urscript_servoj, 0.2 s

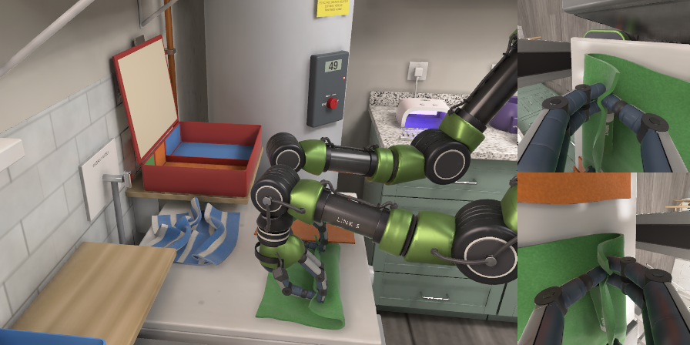R joints -14 27 73 -1 -97 -165, 534 -85 44, -61 0 -79, -79 1 61, 0, tips 0 -6 142, 12 9 145, -12 10 146. L joints -14 27 72 -1 -97 -166, 535 83 45, -62 0 -79, 79 0 -62, 0, tips 0 6 145, 12 -6 147, -12 -7 148. Torso joints 670. Base. Camera 561 791 628, 11 -90 -42, -99 -13 1
servoj([-0.2513, 0.4710, 1.2709, -0.0159, -1.6972, -2.8872]) # right
rq_move(255) # right
set_thumb([0.000, -0.006, 0.142]) # right
set_index([0.012, 0.009, 0.145]) # right
set_middle([-0.012, 0.010, 0.146]) # right
servoj([-0.2529, 0.4793, 1.2576, -0.0096, -1.6988, -2.8919]) # left
rq_move(255) # left
set_thumb([0.000, 0.006, 0.145]) # left
set_index([0.012, -0.006, 0.147]) # left
set_middle([-0.012, -0.007, 0.148]) # left
set_torso([0.670])
set_base([0.000, 0.000, 0.0000])

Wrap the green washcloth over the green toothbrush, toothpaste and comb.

servoj([-0.2504, 0.4733, 1.2654, -0.0143, -1.6971, -2.8880]) # right
set_thumb([0.000, 0.002, 0.138]) # right
set_index([0.012, 0.001, 0.142]) # right
set_middle([-0.012, 0.000, 0.142]) # right
servoj([-0.2522, 0.4848, 1.2467, -0.0087, -1.6967, -2.8926]) # left
set_thumb([0.000, -0.008, 0.138]) # left
set_index([0.012, 0.008, 0.140]) # left
set_middle([-0.012, 0.008, 0.140]) # left
set_base([0.000, 0.000, 0.0004])
